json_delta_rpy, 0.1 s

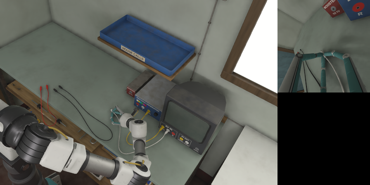R 579 -92 14, 30 81 -51, -18 -48 -86, 4, tips 0 -8 197, 9 3 198, -8 3 198. Base. Camera -183 -690 1283, 58 34 -74, 57 -81 8

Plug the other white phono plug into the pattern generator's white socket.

{"arm": {"position": {"x": -0.5, "y": -0.8, "z": 7.7}, "grip": 0.00}}
